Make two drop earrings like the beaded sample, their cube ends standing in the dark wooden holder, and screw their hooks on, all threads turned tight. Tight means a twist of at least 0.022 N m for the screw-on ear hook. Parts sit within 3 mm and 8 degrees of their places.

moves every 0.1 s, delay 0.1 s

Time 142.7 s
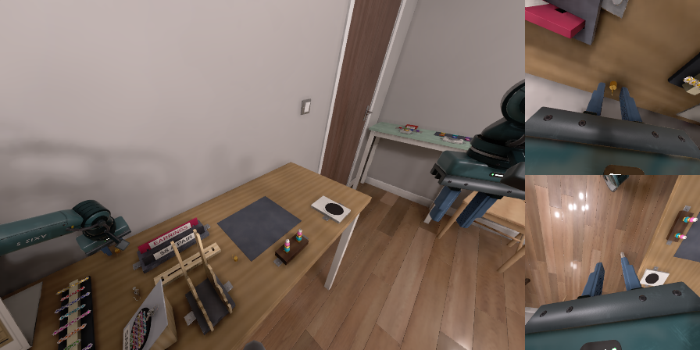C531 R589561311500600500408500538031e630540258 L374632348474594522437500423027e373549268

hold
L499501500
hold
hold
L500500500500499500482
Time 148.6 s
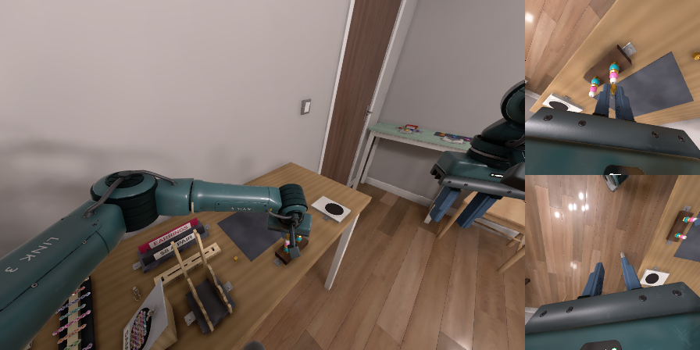C531 R589561311500600500408500538031e630540258 L520612344508594534403500524011e443546309

L500504500
hold
hold
L500500500
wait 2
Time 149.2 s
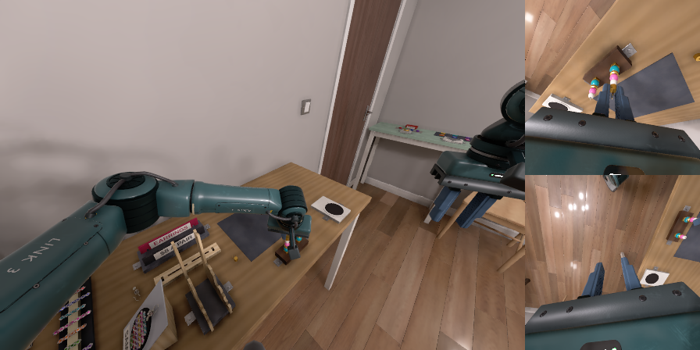C531 R589561311500600500408500538031e630540258 L520613344508594534403500524011e444546309

hold
hold
hold
L500500500500501500517
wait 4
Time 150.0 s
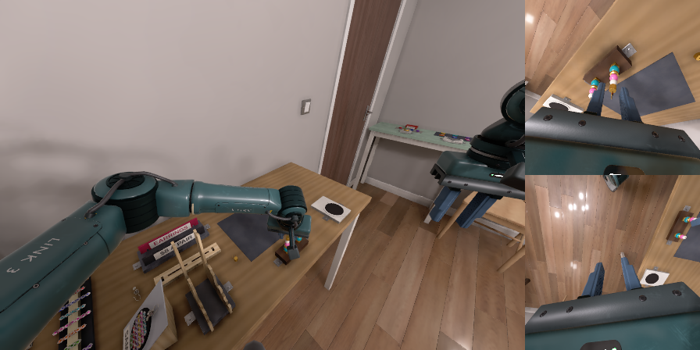C531 R589561311500600500408500538031e630540258 L520613344508594533403500525028e443546309

hold
L500500500498500500500
L500501499494500501500
L500501499491499502500
L500501498488500503500
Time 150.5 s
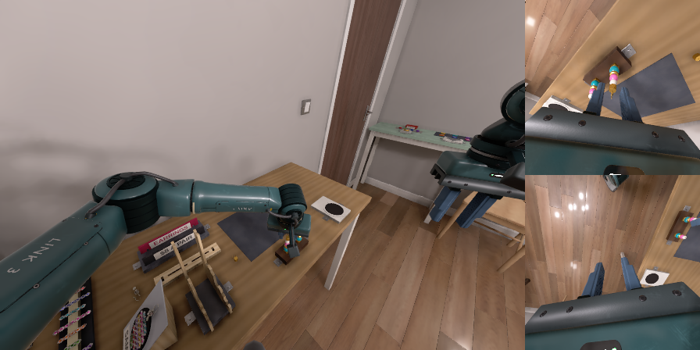C531 R589561311500600500408500538031e630540258 L520613344508595530403500525028e444546309

L500501498486500504500
L499501498485500504500
L499501498487500503500
L500500498490500502500
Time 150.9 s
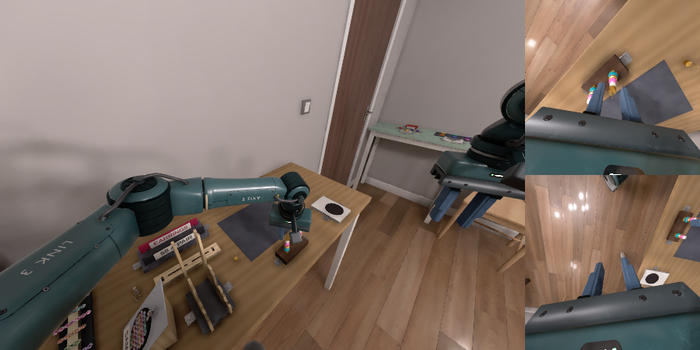C531 R589561311500600500408500538031e630540258 L520614343503599513403500524028e450548309

L500500499494490501500
L500500500498471500500
L500500500499456500500
L500500500500450500500
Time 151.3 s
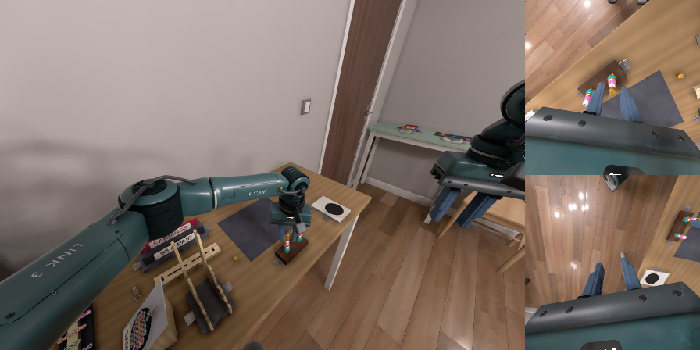C531 R589561311500600500408500538031e630540258 L520614343500600500400500505028e453549308

L500500500500450500500
L500500500500450500500
L500500500500450500500
L500500500500450500500
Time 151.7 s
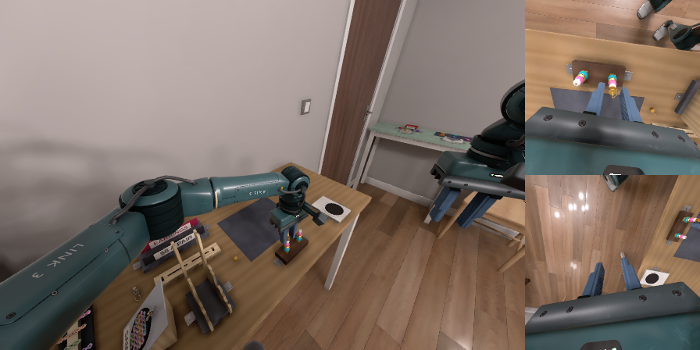C531 R589561311500600500408500538031e630540258 L520614343500600500424500435028e453549308

L500500500500450500500
L500500500500450500500
L500500500500450500500
L500500500501449500500
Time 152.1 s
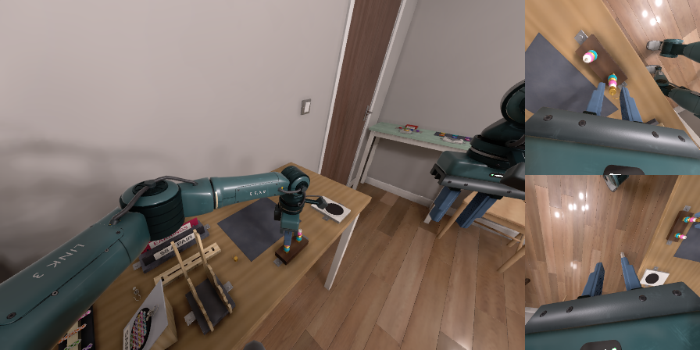C531 R589561311500600500408500538031e630540258 L520614343500600499480499402028e454549308

L500500500501449500500
L500500500500450500500
L500500500500450499500
L500500500500450500500
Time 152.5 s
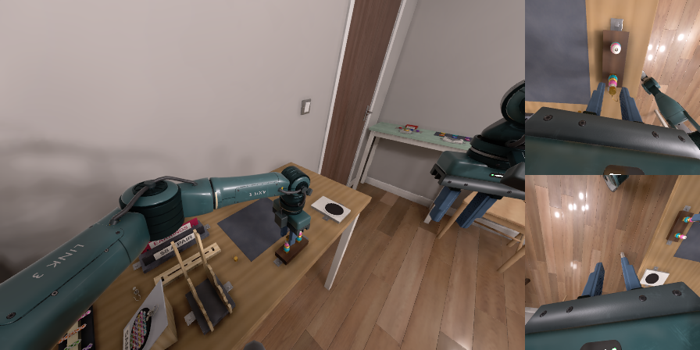C531 R589561311500600500408500538031e630540258 L520614343500600500553500415028e454549308

L500500500500450500500
L501500500500450500500
L500500500500450500500
L500500500500450500500
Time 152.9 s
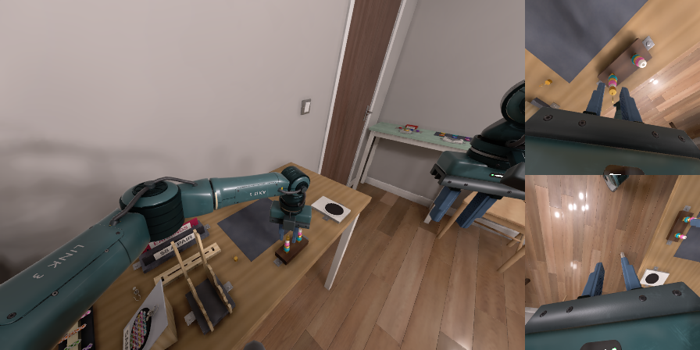C531 R589561311500600500408500538031e630540258 L520614343500600500599500484028e453550308

L500500500500459500500
L500500500500479500500
hold
hold
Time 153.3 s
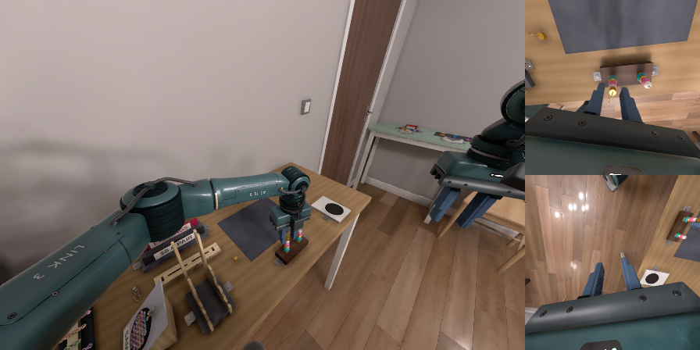C531 R589561311500600500408500538031e630540258 L520614343500600500592500539028e454550308

L500500500500500500480
hold
hold
hold
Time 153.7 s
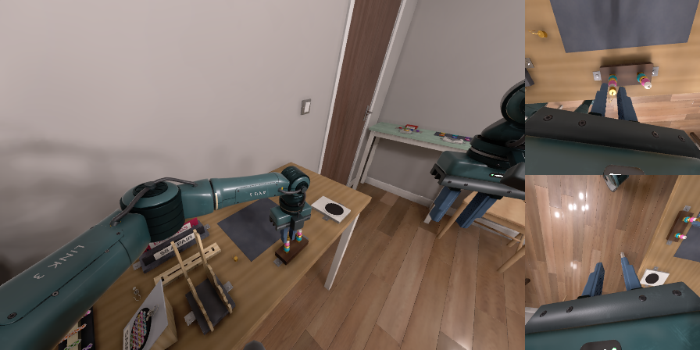C531 R589561311500600500408500538031e630540258 L520614343500600500592500540018e454550308

hold
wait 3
L500501500500503500500
L500501500500521500500
L500501500500542500500
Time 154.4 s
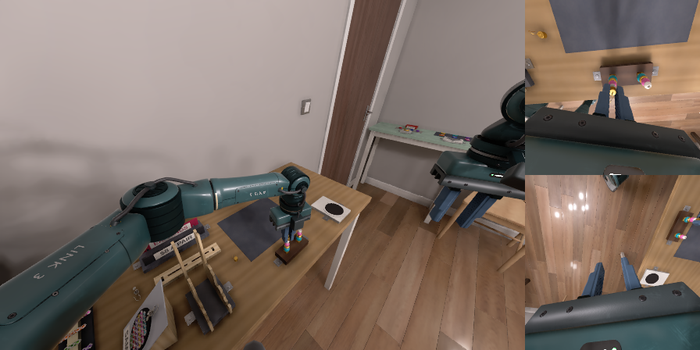C531 R589561311500600500408500538031e630540258 L520614343500600500592500538010e454550308

L500501500500552500500
L500501500500554500500
L500501500500554500500
L500501500500554500500
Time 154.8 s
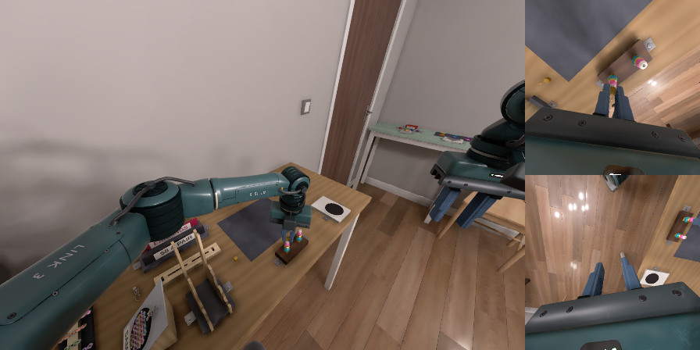C531 R589561311500600500408500538031e630540258 L520614343500600500595500469010e454550308

L500501500500554500500
L500501500500555500500
L500501500500555500500
L500501500500555500500
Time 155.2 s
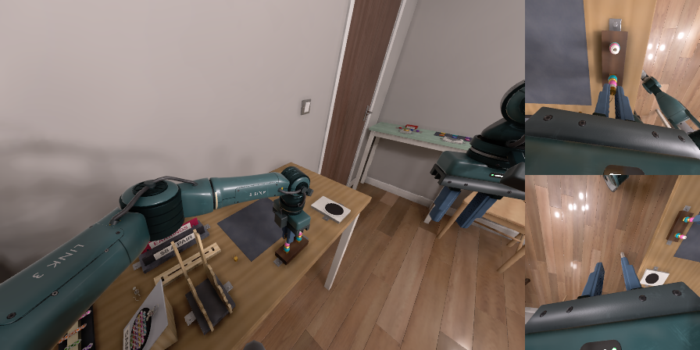C531 R589561311500600500408500538031e630540258 L520614343500600500542500409010e453549308

L500501500500554500500
L500501500500554500500
L500501500500554501500
L499501500500555501500
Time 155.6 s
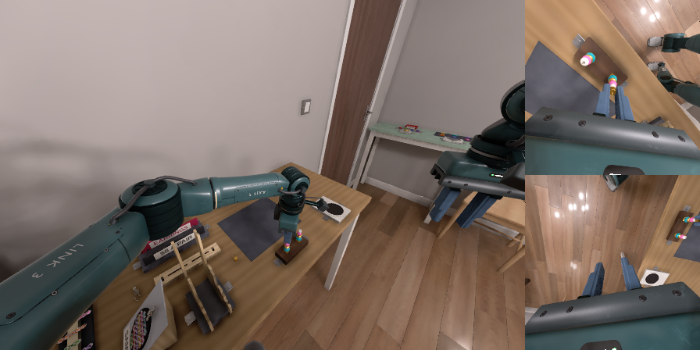C531 R589561311500600500408500538031e630540258 L520614343500600500471500404010e453549308

L499501500500554500500
L500501500499554500500
L500501500499555501500
L500501500500555501500
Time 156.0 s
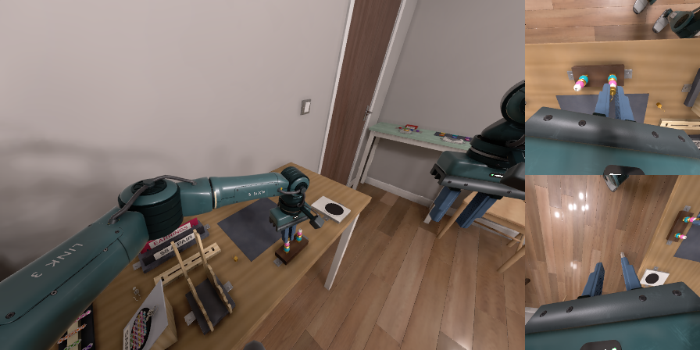C531 R589561311500600500408500538031e630540258 L520614343500600500406500465010e453549308

L500501500500555500500
L499501500500554500500
L499501500500554500500
L500501500500552501500
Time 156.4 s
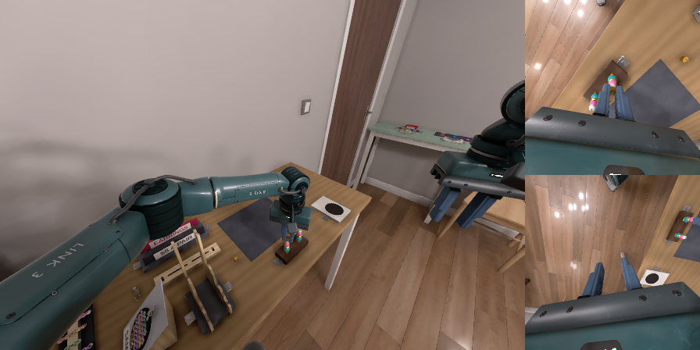C531 R589561311500600500408500538031e630540258 L520614343500600500411500545010e453549308

L500501501500534501500
L500501501500513500500
hold
hold
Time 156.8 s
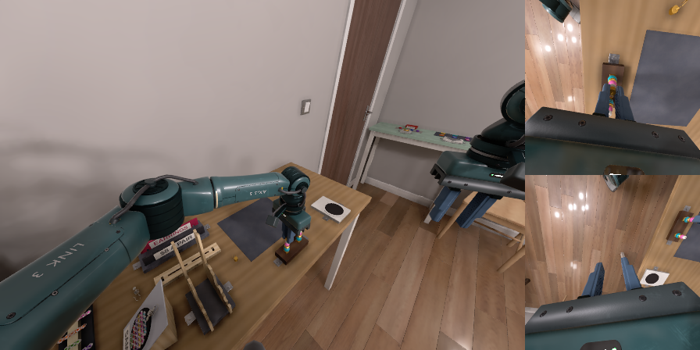C531 R589561311500600500408500538031e630540258 L520614343500600500444500583010e454549308

L500501500500499500517
hold
hold
hold
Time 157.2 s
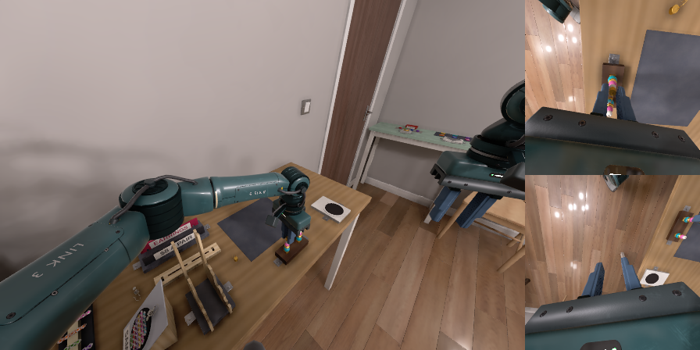C531 R589561311500600500408500538031e630540258 L520614343500600500444501583019e454549308

L500499500500497500500
L500499500500480500500
L500500500500460500500
L500500500500450500500
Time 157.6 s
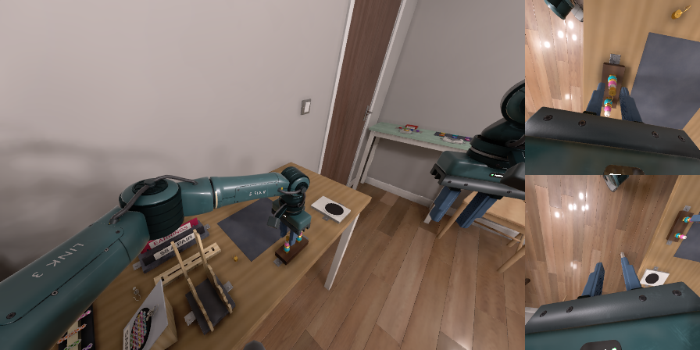C531 R589561311500600500408500538031e630540258 L520614343500600500434500575027e454549308

L500500500500448500500
L500500500500447500500
L500500500500448500500
L500500500500448500500
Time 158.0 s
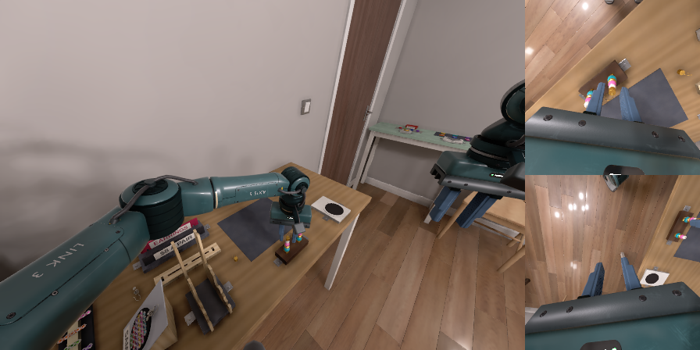C531 R589561311500600500408500538031e630540258 L520614343500600500402500518027e454549308

L500500500500447500500
L500500500500447500500
L500500500500448500500
L500500500500448500500
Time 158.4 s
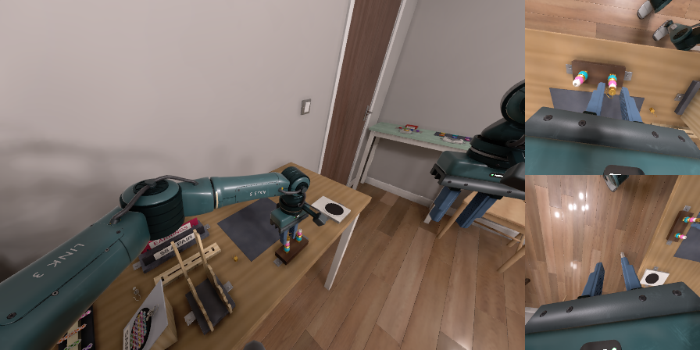C531 R589561311500600500408500538031e630540258 L520614343500600500425500434027e454549308

L500500500500448500500
L500500500501448499500
L500500500501447499500
L500500500500448500500
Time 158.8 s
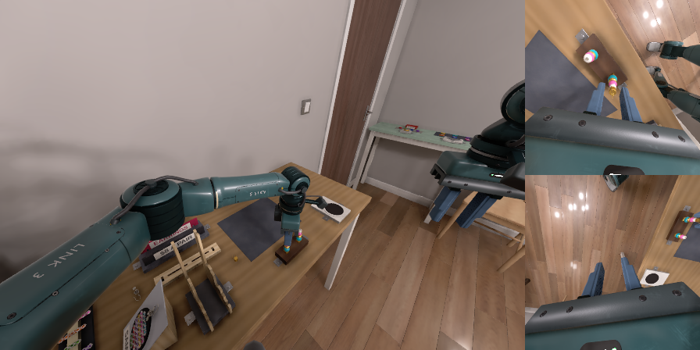C531 R589561311500600500408500538031e630540258 L520614343500600500493500400027e454549308

L500500500499448500500
L500500500500447500500
L500500500500448500500
L500500500500448500500
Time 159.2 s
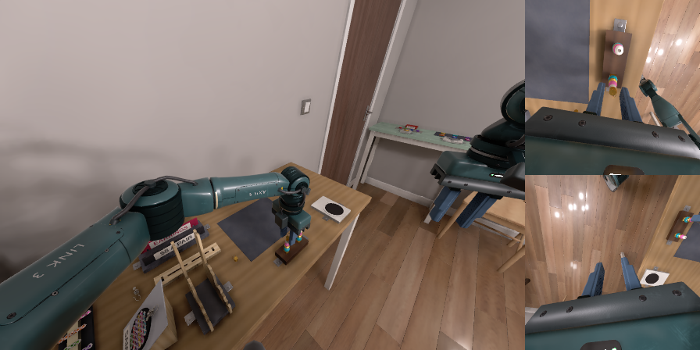C531 R589561311500600500408500538031e630540258 L520614343500600500566500425027e454549308

L500500500500447500500
L500500500500448500500
L500500500500448500500
L500500500500448500500e498505499
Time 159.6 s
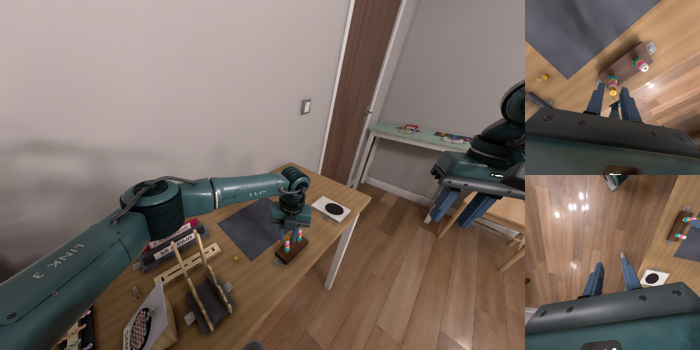C531 R589561311500600500408500538031e630540258 L520614343500600500600500494027e454549308

L500500500500448500500
L500500500500448500500
L500500500500448500500
L500501500500447500500
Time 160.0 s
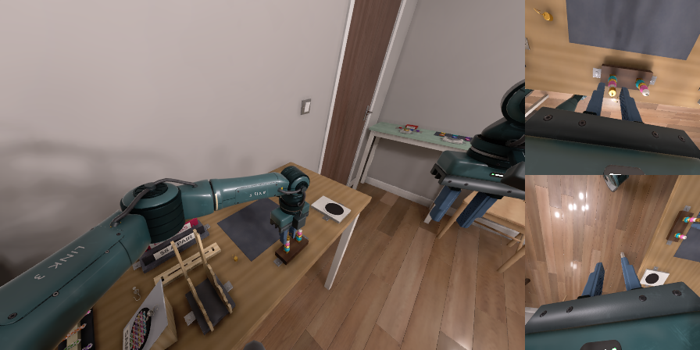C531 R589561311500600500408500538031e630540258 L520614343500600500575500567027e453551308

L500500500500448500500
L500500500500448500500
L500500500500450500500
L500500500500467500500
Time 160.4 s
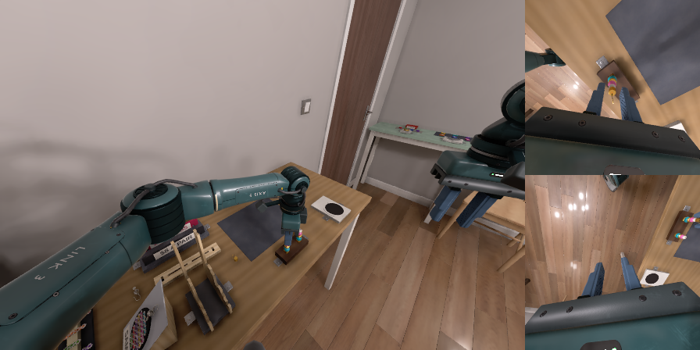C531 R589561311500600500408500538031e630540258 L520614343500600500515500599027e453551308

hold
hold
hold
L500500500500500500481
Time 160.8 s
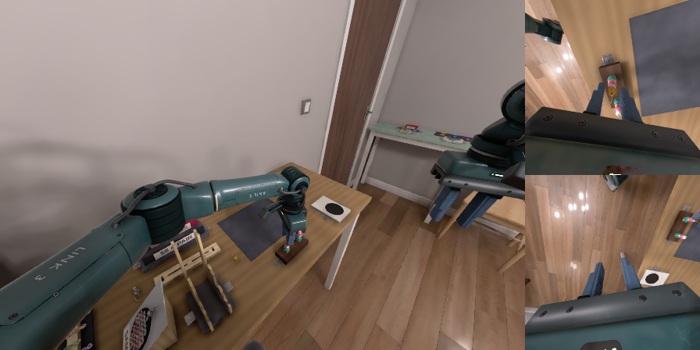C531 R589561311500600500408500538031e630540258 L520614343500600500476500597027e453551308

hold
hold
hold
hold
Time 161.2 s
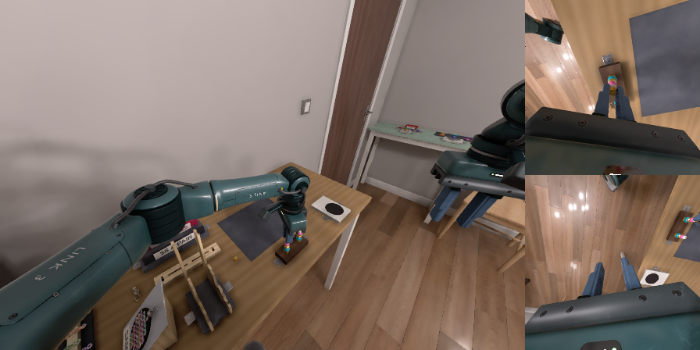C531 R589561311500600500408500538031e630540258 L520614343500600500476500597011e453551308

hold
L500500500500510500497
L500500500500531500497
L500500500500546500497
L500500500500551500497
